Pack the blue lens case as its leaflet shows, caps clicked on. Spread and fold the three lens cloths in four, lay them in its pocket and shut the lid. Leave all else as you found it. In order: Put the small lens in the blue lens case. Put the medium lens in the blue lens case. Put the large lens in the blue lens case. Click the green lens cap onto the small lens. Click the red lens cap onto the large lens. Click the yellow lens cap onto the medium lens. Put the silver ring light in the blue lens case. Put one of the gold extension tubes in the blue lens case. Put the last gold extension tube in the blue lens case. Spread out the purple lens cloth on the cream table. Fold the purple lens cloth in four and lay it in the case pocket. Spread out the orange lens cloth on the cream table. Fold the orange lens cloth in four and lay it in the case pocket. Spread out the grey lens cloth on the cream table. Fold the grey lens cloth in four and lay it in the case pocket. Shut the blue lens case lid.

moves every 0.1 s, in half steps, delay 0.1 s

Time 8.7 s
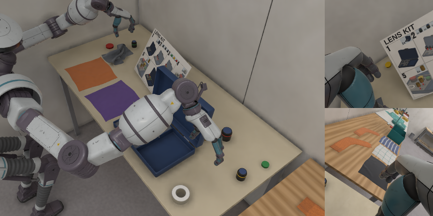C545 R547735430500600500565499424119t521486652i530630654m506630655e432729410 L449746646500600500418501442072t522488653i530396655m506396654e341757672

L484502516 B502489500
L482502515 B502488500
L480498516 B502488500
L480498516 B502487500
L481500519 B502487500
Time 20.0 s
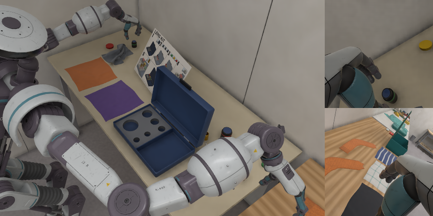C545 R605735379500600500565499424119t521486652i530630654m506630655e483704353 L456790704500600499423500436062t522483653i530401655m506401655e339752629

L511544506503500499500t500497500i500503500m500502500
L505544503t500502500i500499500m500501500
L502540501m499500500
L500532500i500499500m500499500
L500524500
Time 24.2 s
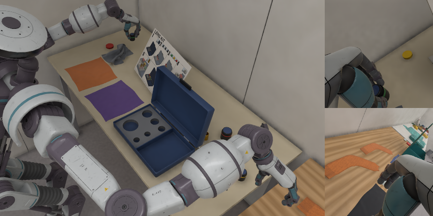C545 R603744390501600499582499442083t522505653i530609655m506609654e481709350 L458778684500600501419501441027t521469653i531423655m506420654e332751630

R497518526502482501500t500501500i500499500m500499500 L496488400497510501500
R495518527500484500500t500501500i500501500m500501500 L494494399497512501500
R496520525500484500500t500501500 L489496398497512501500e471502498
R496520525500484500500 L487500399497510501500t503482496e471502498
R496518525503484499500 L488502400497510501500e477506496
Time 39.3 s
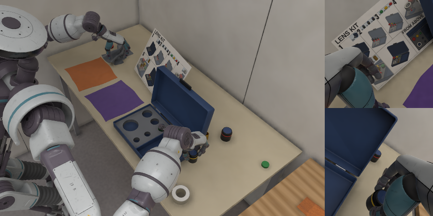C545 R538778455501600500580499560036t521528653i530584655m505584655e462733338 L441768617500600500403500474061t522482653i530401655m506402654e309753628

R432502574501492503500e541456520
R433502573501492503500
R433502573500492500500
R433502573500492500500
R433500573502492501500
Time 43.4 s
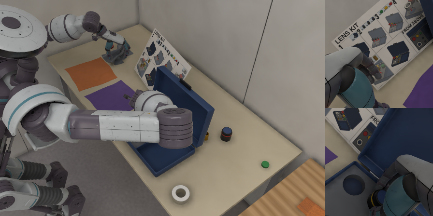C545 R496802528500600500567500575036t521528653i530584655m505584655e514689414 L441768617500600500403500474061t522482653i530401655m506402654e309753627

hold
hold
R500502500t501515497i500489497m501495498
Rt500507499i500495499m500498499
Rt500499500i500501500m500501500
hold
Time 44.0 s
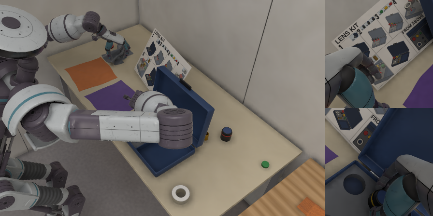C545 R496803528500600500567500575036t521527653i530584655m506584654e514689415 L441768617500600500403500474061t522482653i530401655m506402654e309753627

Ri500501500
Rt500500499i500501500m500502500
Rt500499500i500502500m500503500
Rt500496500i500506500m500508500
Rm500510500
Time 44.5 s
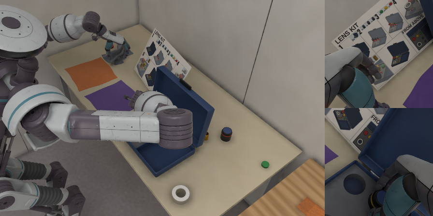C545 R496803528500600500567500575040t521525653i530586655m506584654e514689415 L441768617500600500403500474061t522482653i530401655m506402654e309753627

Rt500499500m500511501
Rt500502500m500511501
hold
Rm500510502
Rt500501500m500510502
Rm500511503
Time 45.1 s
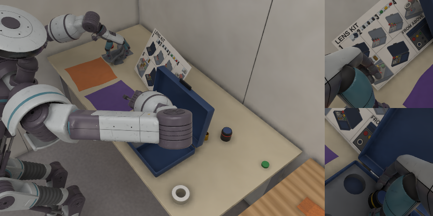C545 R495802528501600500567499574045t521524653i530591655m506589653e514689414 L441768617500600500403500474061t522482653i530401655m506402654e309752627

Rm500511502
R504492502
R504474502499500502500m500511502
R501454498m500505501
R496438491m500495500
R494434469m500492499
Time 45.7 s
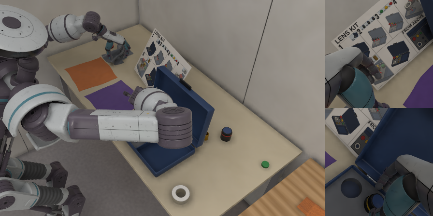C545 R496795528500600500567500574051t521524653i530591655m506600656e513686412 L441768617500600500403500474061t522482653i530401655m506402654e309753627

R490442442
R490452422m500496499e465504390
R493460412e455522378 L501500498500500500500
R507470413499498502500e447536368
R524480415e439554366
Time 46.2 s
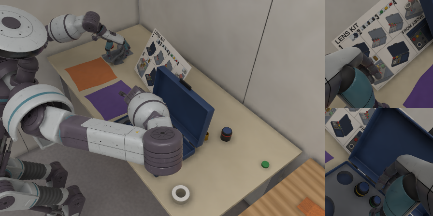C545 R494781510501600501567499574046t521524653i530591655m506591655e505684388 L441768617500600500403500474061t522482653i530401655m506402654e309753627

R541486417499496502500e430570373
R555494421499494502500e425588384
R561496422e424604397
R561498422498496499500
R563494423498494499500
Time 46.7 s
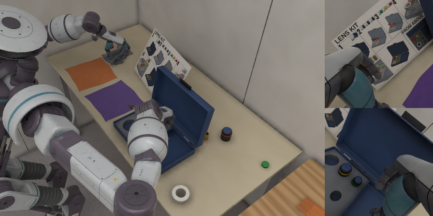C545 R507778488500600501564500577046t521524653i530591655m506591655e485705355 L441768617500600500403500474061t522482653i530401655m506402654e309753627

R562494424500494500500
R560496423499494502500
R561496422498494499500e442562468
R563496423498496499500
R563496423498496499500
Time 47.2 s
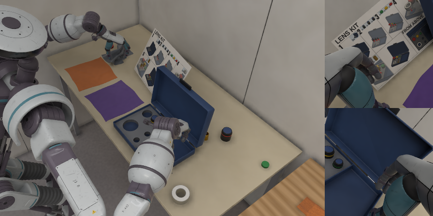C545 R524776466500600501560499580046t521524653i530591655m506591655e466730340 L441768617500600500403500474061t522482653i530401655m506402654e309753627

R567494432498492499500
R573496446498488499500
R584498471499482502500
R595500493499476502500
R600500505498474499500
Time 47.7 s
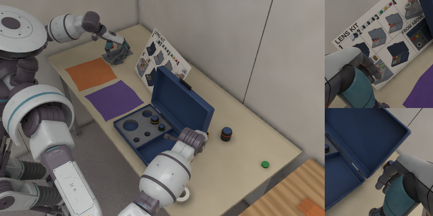C545 R544775452500600501550500587046t521524653i530591655m506591655e463734339 L441768617500600500403500474061t522482653i530401655m506402654e309753627

R600500509498472499500
R598500508500472500500
R599498506501472498500
R596500512501474498500e576390578
R590500519501474498500
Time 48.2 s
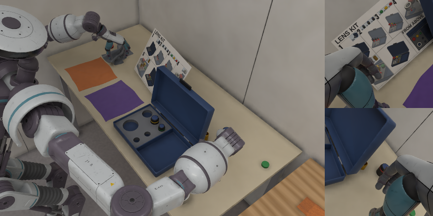C545 R571775454500600500525500597046t521524653i530591655m506591655e483708352 L441768617500600500403500474061t522482653i530401655m506402654e309753628

R567504544500478500500
R547504569501484498500
R527506588501486498500
R517508594499488497500
R512508598498488499500
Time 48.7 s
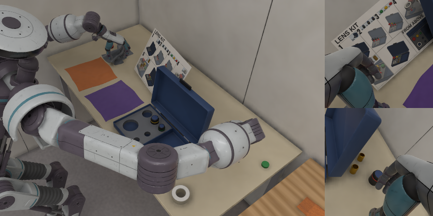C545 R586777471500600500507500600046t521524653i530591655m506591655e501691377 L441768617500600500403500474061t522482653i530401655m506402654e309753627

R512508598500488500500
R513508589501490498500
R512506575501492498500e523514558
R508502557501494498500e516518541
R506504540501496498500
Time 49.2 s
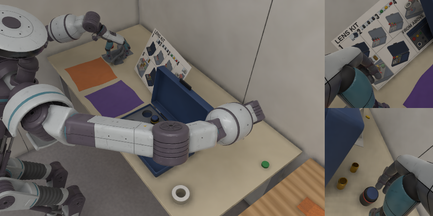C545 R589779493500600500498500600046t521524653i530591655m506591655e510690399 L441768617500600500403500474061t522482653i530401655m506402654e309753627

R504502523
R500502509
hold
hold
R499506502m500501500
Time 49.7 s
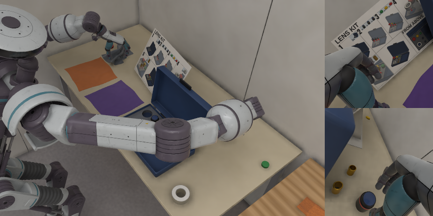C545 R589779499501600500497500600046t521524653i530591655m506591655e512691404 L441768617500600500403500474061t522482653i530401655m506402654e309752627

R499514506t500496500i500504500m500504500
R500524513t500493500i500507500m500508500
R498530517t500490500i500510500m500510500
R497534519t500489500i500511500m500511500
R497536521t500490500i500509500m500509500
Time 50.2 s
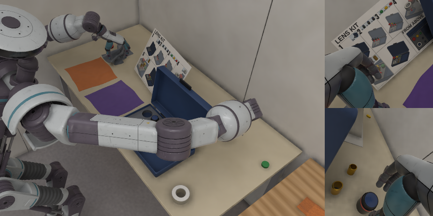C545 R589785501500600500497500600063t521516653i530600655m506600655e513693406 L441768617500600500403500474061t522482653i530401655m506402654e309752627

R497538519t500494500
R497540514m500502500
R498542508
R501544503
R500540500
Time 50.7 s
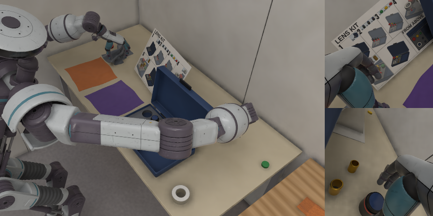C545 R588795505500600500497500600078t521509653i530607655m506607655e515698411 L441768617500600500403500474061t522482653i530401655m506402654e309752627

R500532500
R500522500
R500514500
R499508502
hold
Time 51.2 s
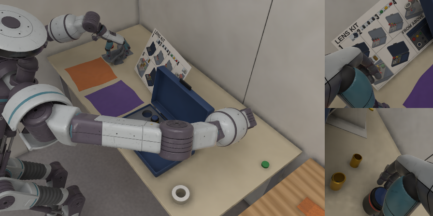C545 R588802505500600500497500600078t521509653i530607655m506607655e515702413 L441768617500600500403500474061t522482653i530401655m506402654e309752627

R500500500
hold
Rt500502500m500498500
Rt500505500i500497500m500495500
Rm500495500
Rt500504500i500497500m500495500
Rt500504500i500496500m500495500
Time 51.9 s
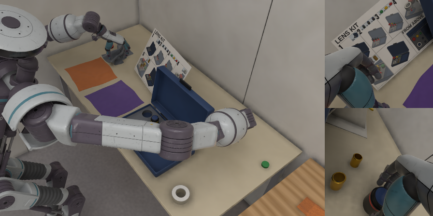C545 R588802505501600500497500600070t521513653i530604655m506603655e515702413 L441768617500600500403500474061t522482653i530401655m506402654e309752627

Rm500495500
Rt500504500i500496500m500495500
Rt500504500i500495500m500495500
Ri500495500m500495500
Rt500504500i500495500m500495500
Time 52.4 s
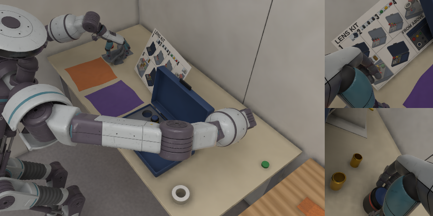C545 R588802505501600500497500600058t521518653i530598655m506595655e515702413 L441768617500600500403500474061t522482653i530401655m506402654e309752627

Rt500504500i500494500m500495500
Rt500504500i500494500m500495500
Rt500504500i500493500m500500499
Rt500499500i500493500m500501500
Rt500504499i500497499m500497499
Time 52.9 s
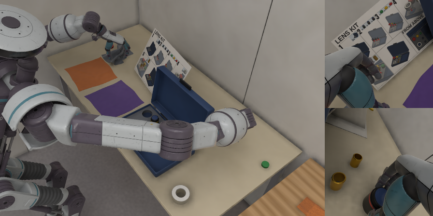C545 R588802505501600500497500600049t521521654i530590655m506591654e515702413 L441768617500600500403500474061t522482653i530401655m506402654e309752627

Rt501512498i500493498m500494499
Rt502520496i500490497m500493498
R500500500t502520496i500488497m500494498
Rt501520496i499487497m500493498
hold
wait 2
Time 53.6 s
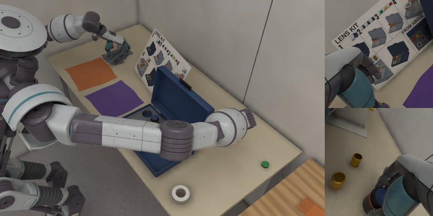C545 R588802505501600500497500600046t521523653i530589654m506589654e515702413 L441768617500600500403500474061t522482653i530401655m506402654e309752627

R500482500
R501464498
R502440496
R501424494
R501418485
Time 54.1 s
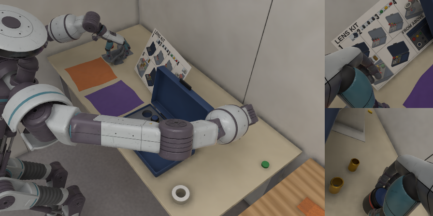C545 R589793505501600500497500600046t521523653i530589654m506589654e515699411 L441768617500600500403500474061t522482653i530401655m506402654e309752627

R498428470499502502500
R496454441499504502500e481476447
R491476416499506502500e476488428
R488490402502508501500e471496416
R488490400502506501500e465498415
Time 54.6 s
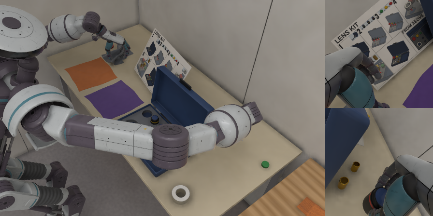C545 R587780490500600500500500600046t521523653i530589654m506589654e510692398 L441768617500600500403500474061t522482653i530401655m506402654e309753627

R487492399500506500500e464508416
R487492404499508502500
R483494406499508502500
R478492411499508502500
R454498429499508502500
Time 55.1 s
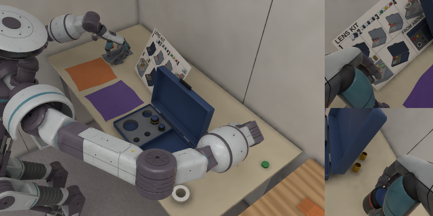C545 R584778466501600500507499600046t521523653i530589654m506589654e500694375 L441768617500600500403500474061t522482653i530401655m506402654e309753627

R431500455500510500500
R411502474498512499500
R403502481500512500500
R401504485499510502500
R401506485499510502500e428582440
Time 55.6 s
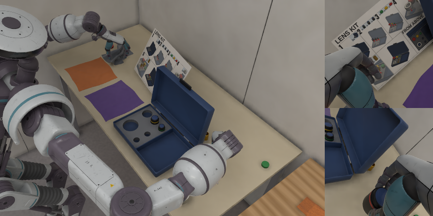C545 R562779453501600500518500598046t521523653i530589654m506589654e483709352 L441768617500600500403500474061t522482653i530401655m506402654e309753627

R403506490499510502500e431574451
R407506499501510503500e441560463
R417504527502506501500e466528479
R427502554500502500500e496500498
R436502572e519480511
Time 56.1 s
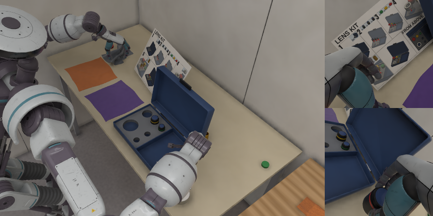C545 R538781455501600500526499597046t521523653i530589654m506589654e466727340 L441768617500600500403500474061t522482653i530401655m506402654e309753627

R439504578
R439504578
R437502577
R437502577502502501500
R439502578
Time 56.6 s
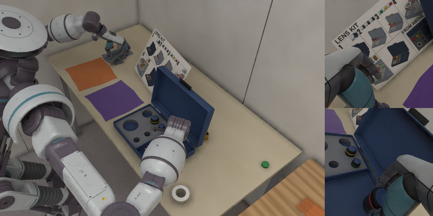C545 R521782477501600500526500597046t521523653i530589654m506589654e474719345 L441768617500600500403500474061t522482653i530401655m506402654e309753627

R439504578
R439504578
R439502578500500500500e561438568
R441502579500504500500e562438579
R443504583500512500500e564438592
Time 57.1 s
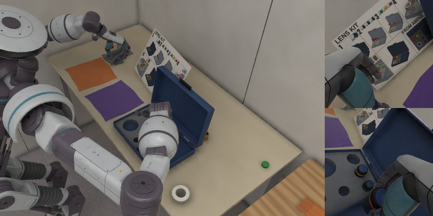C545 R506782496500600500526500597046t521523653i530589654m506589654e490702360 L441768617500600500403500474061t522482653i530401655m506402654e309753627

R450502587501520498500e564442608
R454506589501526498500e563458619
R456504590503528499500e557470625
R456506588503530499500e552480631
R461504584501532498500e543488638
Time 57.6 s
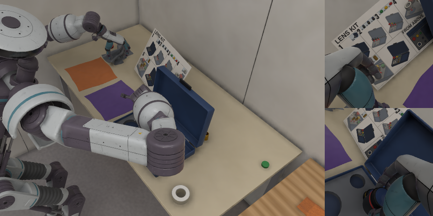C545 R491784522499600500546501589046t521523653i530589654m506589654e507688390 L441768617500600500403500474061t522482653i530401655m506402654e309752627

R474506572501532498500
R486510559501532498500
R496512545501534498500
R499512538501534498500
R504514530501528498500
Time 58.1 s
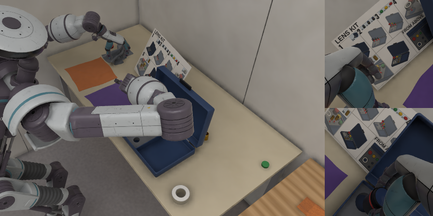C545 R485787539499600500571500570046t521523653i530589654m506589654e515687422 L441768617500600500403500474061t522482653i530401655m506402654e309753628

R504518523501520498500
R500524512498512499500
R500524504
R500516500501502498500
Rt500519497m501492498
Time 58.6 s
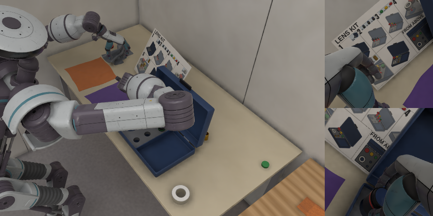C545 R486793543500600500580500560046t521523653i530589654m506589654e516690434 L441768617500600500403500474061t522482653i530401655m506402654e309753628

hold
hold
hold
R500500500
R499504497
R497506496
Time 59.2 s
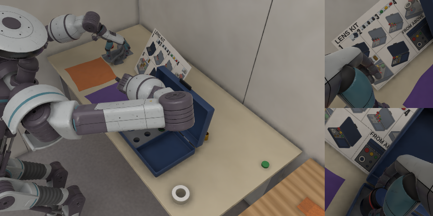C545 R486793543500600500580499560046t521522653i530589654m506589654e517690435 L441768617500600500403500474061t522482653i530401655m506402654e309753628

R497508496
R498510499
R498510499
R498510499
R500510500
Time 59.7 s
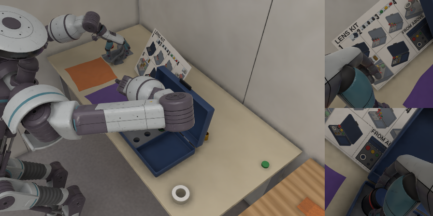C545 R485796542500600500580500560046t520522653i530589654m506589654e517692435 L441768617500600500403500474061t522482653i530401655m506402654e309753628

R500510500
R500510500
R500510500
R500508500
R500508500
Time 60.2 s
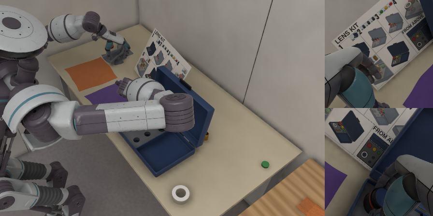C545 R485799542500600500580499560046t520522653i530589654m506589654e517694436 L441768617500600500403500474061t522482653i530401655m506402654e309753628

R500506500t502520497i500488498m500493498
hold
R500500500
hold
hold
Rt501518497i500489498
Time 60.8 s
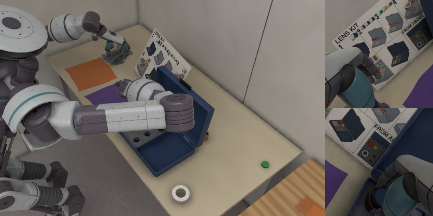C545 R485800542500600500580499560046t521523653i530589655m506589654e517694437 L441768617500600500403500474061t522482653i530401655m506402654e309753628

Rt501508499i500495499m500497499
R500500500t500499500i499500500m500501500
Ri500501500
Ri500501500m500501500
Rt500500499i500501500m500501500
Rt500499500i500502500m500502500
Rt500496500i500504500m500504500
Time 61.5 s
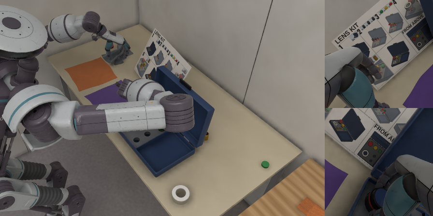C545 R485801542500600500580499560050t521520653i530591655m506590654e517695437 L441768617500600500403500474061t522482653i530401655m506402654e309753628

Rt500496500
Rt500498500i500503500m500503500
Rt500502500i500502500
Rm500501500
hold
Rt500502500
hold
